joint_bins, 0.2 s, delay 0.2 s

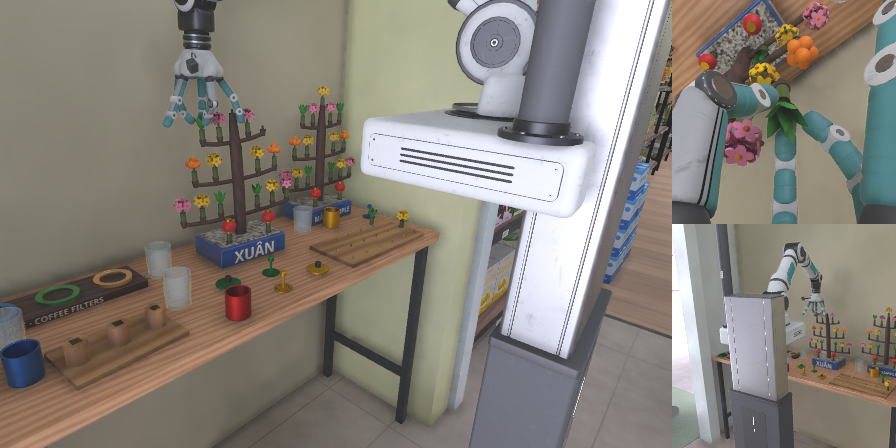R joints -8 42 77 0 60 15, 693 91 360, 1 0 -100, 99 -12 1, 27, tips 0 -21 145, 95 -31 143, 14 17 146, -12 19 146, -89 -29 145. Torso joints 848. Base. Camera -182 727 500, 56 -75 -34, -79 -61 5

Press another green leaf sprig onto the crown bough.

129 126 128 128 130 127 24 128 113 136 126 129 130 137 139 135 120 139 134 128 128 128 128 128 128 128
